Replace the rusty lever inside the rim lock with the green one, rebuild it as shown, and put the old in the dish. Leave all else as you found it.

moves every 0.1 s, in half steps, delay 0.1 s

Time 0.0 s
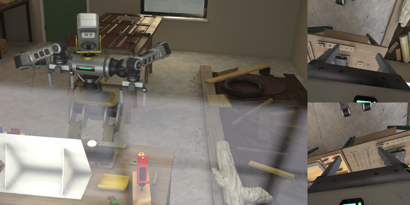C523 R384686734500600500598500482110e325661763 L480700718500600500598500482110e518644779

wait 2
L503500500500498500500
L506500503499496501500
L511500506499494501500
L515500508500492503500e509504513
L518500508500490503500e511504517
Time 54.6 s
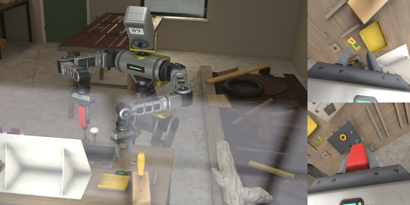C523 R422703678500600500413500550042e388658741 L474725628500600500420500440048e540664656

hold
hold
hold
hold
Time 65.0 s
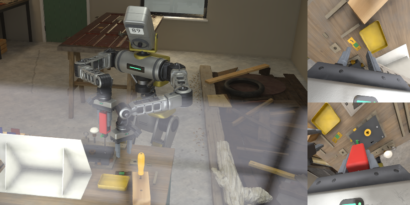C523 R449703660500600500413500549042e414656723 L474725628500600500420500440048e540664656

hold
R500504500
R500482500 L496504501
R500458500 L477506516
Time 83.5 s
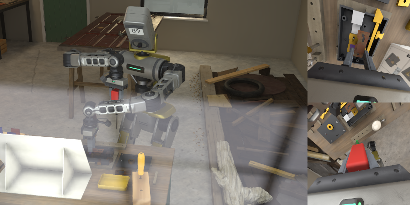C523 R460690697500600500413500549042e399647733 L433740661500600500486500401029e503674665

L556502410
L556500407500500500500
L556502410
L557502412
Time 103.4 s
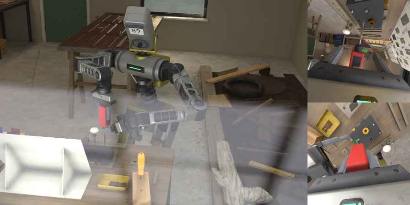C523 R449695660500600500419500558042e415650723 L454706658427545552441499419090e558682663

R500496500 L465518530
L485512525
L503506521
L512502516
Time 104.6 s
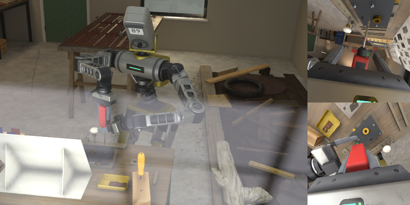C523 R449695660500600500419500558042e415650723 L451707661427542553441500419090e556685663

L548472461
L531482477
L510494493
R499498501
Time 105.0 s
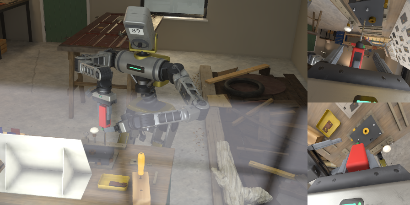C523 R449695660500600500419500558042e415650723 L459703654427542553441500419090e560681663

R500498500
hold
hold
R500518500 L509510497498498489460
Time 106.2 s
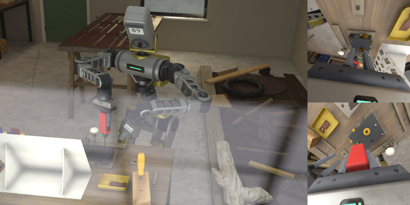C523 R449703660500600500419500558042e414654723 L472715650458586530461513409024e562672662

L542534480478480452500
R499528499 L540534482475480455500
L537530482476480459500
L530522486481484468500
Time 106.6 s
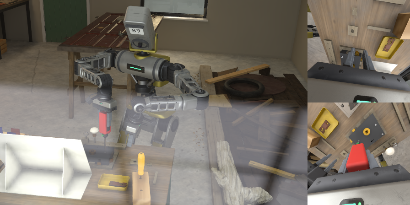C523 R449703660500600500419500558042e414654723 L482722646487599509479506402024e559668660

L520514489488490478500
L510508493492494488500
hold
hold
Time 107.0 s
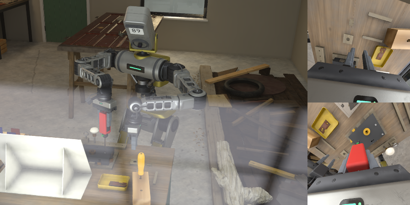C523 R449704660500600500419500558042e414654723 L486725645500600499487499401024e556667659

hold
hold
hold
hold
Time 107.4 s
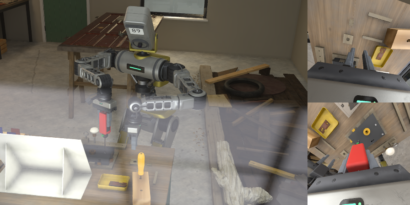C523 R449704660500600500419500558042e414654723 L485725645500600499487499401024e556667659

hold
hold
hold
hold
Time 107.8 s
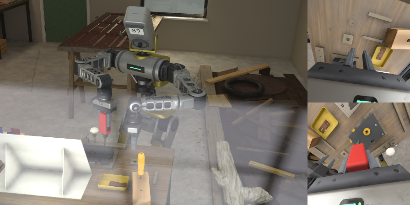C523 R449704660500600500419500558042e414655723 L485725645500600499487499401024e556667659

hold
hold
hold
hold
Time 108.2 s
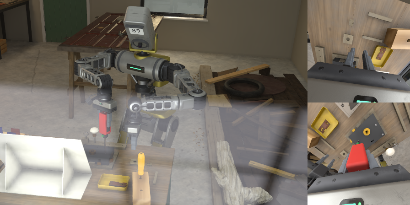C523 R449704660499600500418500557042e414655723 L485725645500600499487499401024e556667659

L499500499
hold
hold
hold
L499502499
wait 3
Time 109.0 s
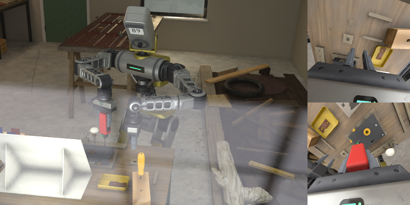C523 R449704660499600500418500557042e414655723 L485725645500600499487499401024e556667659

hold
L499504496
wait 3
R499514499501498499500
R499506499501494499500
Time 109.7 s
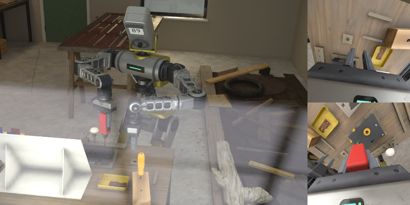C523 R449704660500600500418500557042e414655723 L485725645500600500487500401024e556667659

R500492500
R501478504
R507466529500504500500
R514472553500510500500
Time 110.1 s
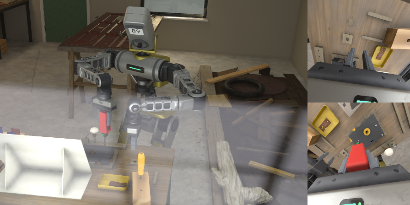C523 R449701661500600500417500555042e414654723 L485725644500600500487500401024e556667659

R515490560
R513504556
R510512534
R504514513
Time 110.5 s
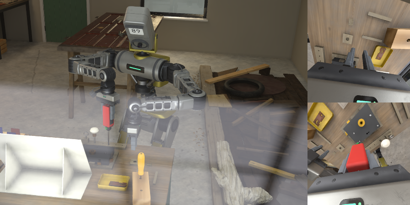C523 R452700673500600500419500558042e406652727 L485725644500600500487500401024e556667659

R500518500
R500522500
R500524500
R500528500
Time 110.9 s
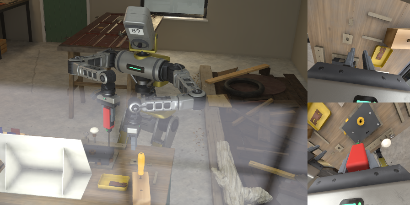C523 R453703673500600500419500559042e405654727 L485725644500600500487500401024e556667659

R500530500
hold
hold
R499530499
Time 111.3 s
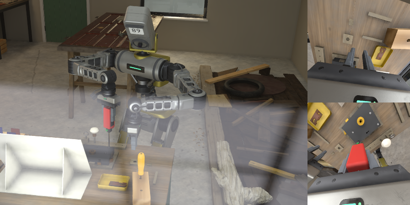C523 R453703673500600500419500559042e405654727 L485725645500600499487499401024e556667659

hold
hold
hold
hold
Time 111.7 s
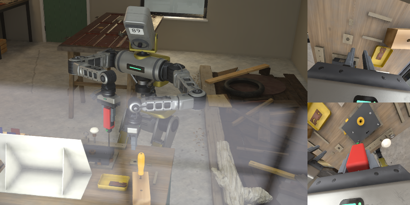C523 R453703673500600500419500559042e405654727 L485725645500600499487499401024e556667659

hold
hold
hold
hold
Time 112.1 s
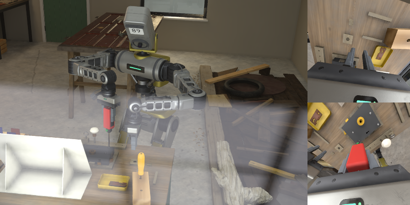C523 R453703673500600500419500558042e405654727 L485725645500600499487499401024e556667659

hold
hold
hold
hold
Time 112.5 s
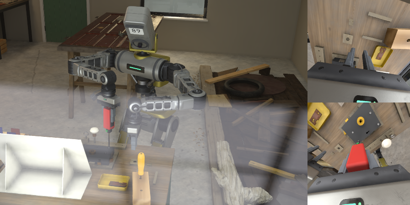C523 R453704673500600500419500559042e405654727 L485725645500600500487500401024e556667659

hold
hold
hold
hold
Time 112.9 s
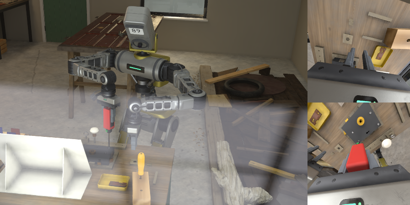C523 R453704673500600500419500559042e405655727 L485725645500600500487500401024e556667659

hold
hold
hold
hold
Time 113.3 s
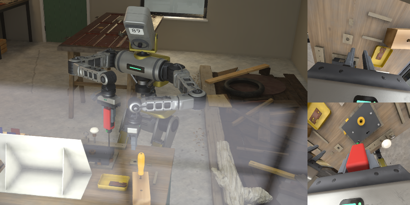C523 R453704673499600500418499557042e406655727 L485725644500600500487500401024e556667659

hold
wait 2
R499514499500500500500
R500506500500494500500
R500492500
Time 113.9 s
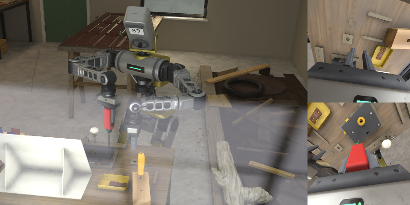C523 R453704673500600500417500556042e405655727 L485725645500600500487500401024e556667659

R497478500
R479470503500504500500
R456476505500506500500
R427486510500506500500
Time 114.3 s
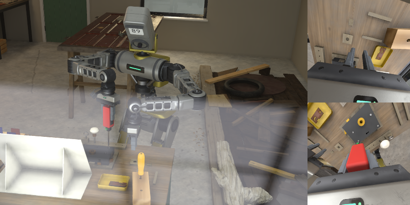C523 R451701674499600500417500556042e404653728 L485725644500600500487500401024e556667659

R409490514500506500500
R403496513
R408500512
R429504509
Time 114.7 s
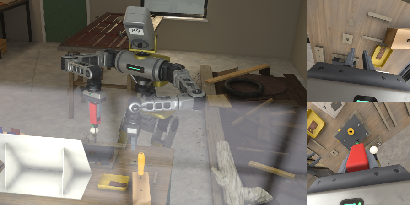C523 R433699676500600500419500559042e394652736 L485725644500600500487500401024e556667659

R454506507
R479510503
R493514501
R500520500
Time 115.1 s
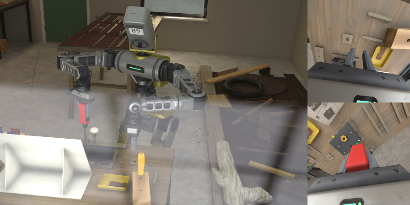C523 R422701678500600500419500559042e389654741 L485725644500600500487500401024e556667659

R501522501
R501522501
R500528500
R499530499
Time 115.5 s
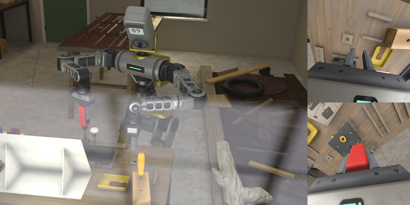C523 R422703678499600500419500559042e388655741 L485725645500600500487500401024e556667659

hold
hold
hold
hold
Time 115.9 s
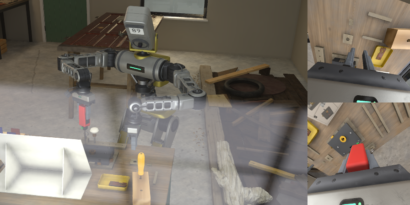C523 R422703678499600500419500559042e389655741 L485725645500600499487499401024e556667659

hold
hold
hold
hold
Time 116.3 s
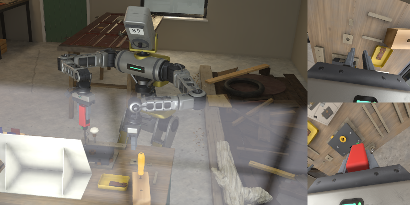C523 R422704678499600500419500559042e389655741 L485725645500600499487499401024e556667659

hold
hold
hold
hold
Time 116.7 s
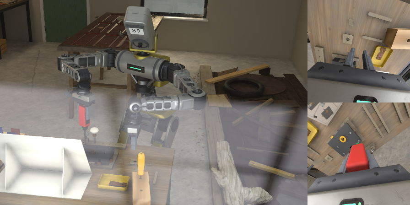C523 R422704678499600500419500559042e389655741 L485725645500600499487499401024e556667659

hold
hold
hold
hold
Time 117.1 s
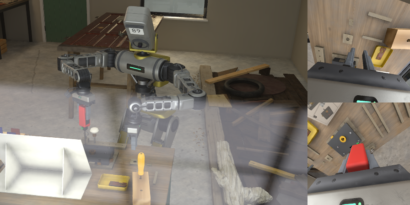C523 R422704678499600500419500559042e389655741 L485725645500600499487499401024e556667659

hold
hold
hold
R500524500
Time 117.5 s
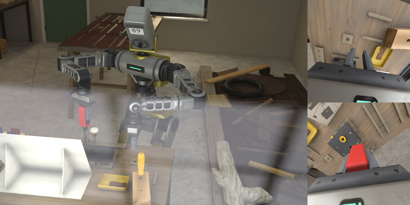C523 R422704678500600500419500559042e388656741 L485725645500600500487500401024e556667659

R500522500
hold
hold
R497522500
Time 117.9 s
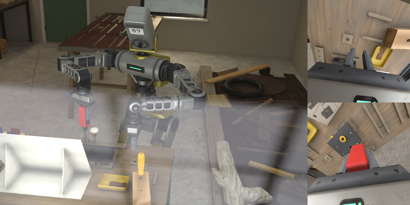C523 R422704678499600500418499558042e389656741 L485725644500600500487500401024e556667659

hold
hold
R497514500499500499500
R497506500500494497500
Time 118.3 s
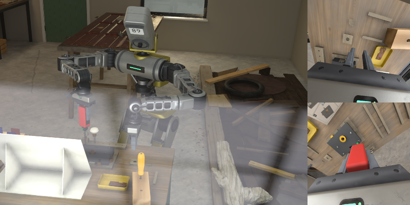C523 R422704678499600500418499557042e389656741 L485725645500600500487500401024e556667659

R497492500
R500478497
R502468485499504501500
R500474467499508501500
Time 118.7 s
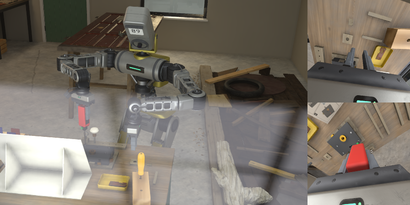C523 R422703677501600500416500555042e388655741 L485725644500600500487500401024e556667659

R496486449500508500500
R495494439
R498500448
R499506463
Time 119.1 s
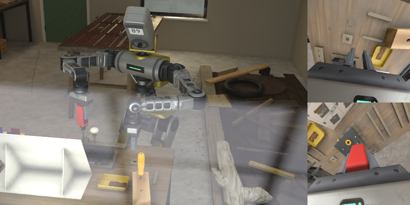C523 R421699668501600500419500559042e396653734 L485725644500600500487500401024e556667659

R498512483
R499516496
R500520500
R500522500
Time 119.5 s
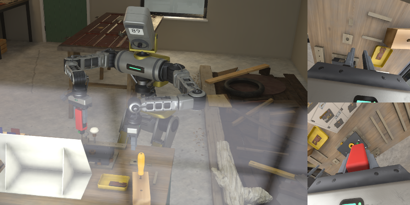C523 R421702663500600500419500558042e399654731 L485725644500600500487500401024e556667659

R500522500
R500528500
R500530500
hold
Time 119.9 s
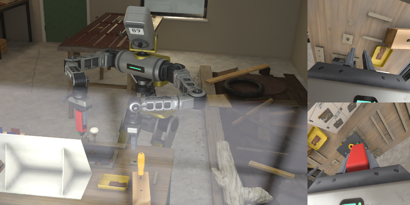C523 R421703663500600500419500558042e399655731 L485725645500600499487499401024e556667659

R499530499
R499530499
hold
hold
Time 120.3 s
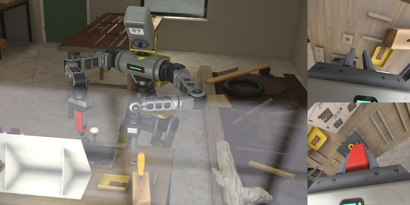C523 R421704663500600500419500558042e399655731 L485725645500600500487499401024e556667659

hold
hold
hold
hold
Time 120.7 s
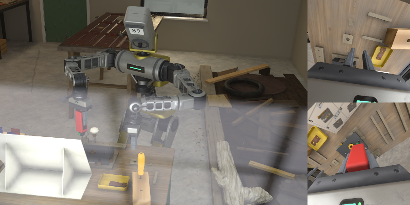C523 R421704663500600500419500558042e399655731 L485725645500600499487499401024e556667659

hold
hold
hold
hold
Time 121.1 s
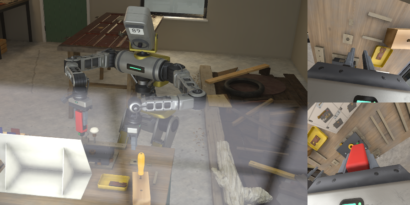C523 R421704663500600500419500558042e399655731 L485725645500600499487499401024e556667659

hold
hold
hold
hold
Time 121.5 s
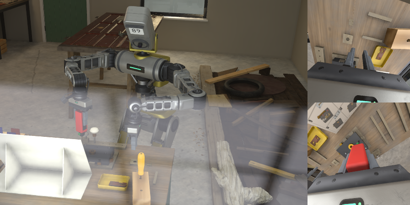C523 R421704663500600500419500558042e399655731 L485725645500600499487499401024e556667659

hold
hold
hold
hold
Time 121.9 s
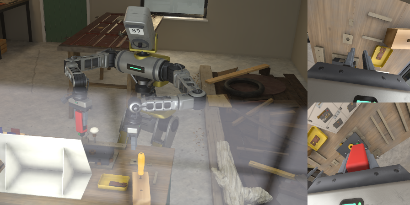C523 R421704663500600500419500558042e399655731 L485725645500600500487499401024e556667659

hold
hold
hold
hold
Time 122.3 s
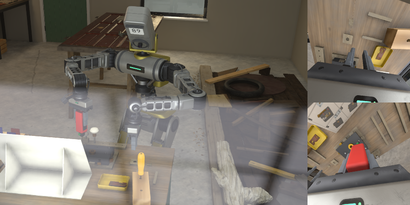C523 R421704663499600500417499556042e400655731 L485725644500600500487500401024e556667659

hold
R497514500501500499500 L484488512
R497506500501496499500 L464478528
R499492501500496500500 L437488550
R500474500 L421504568e428498487
